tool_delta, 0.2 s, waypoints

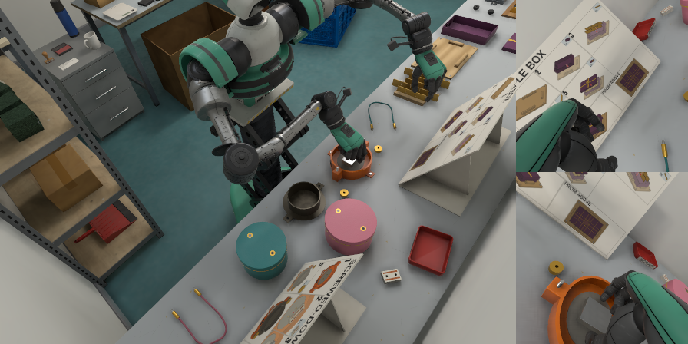R 194 884 750, 0 100 0, 73 0 -68, 32, tips 15 15 124, 15 80 125, 6 43 74, -10 40 66, -21 39 59. L 446 789 912, -1 100 0, -45 0 89, 26, tips 15 -19 125, 15 -75 126, 7 -44 74, -10 -40 66, -21 -39 60. Base. Camera 1778, -10 77 62, 99 13 0

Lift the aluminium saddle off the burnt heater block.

R500500509500500500495t500504500i500496500m500500500r500500500l500500500 L500500500500500500506t500504500i500496500m500500500r500500500l500500499 B500500500
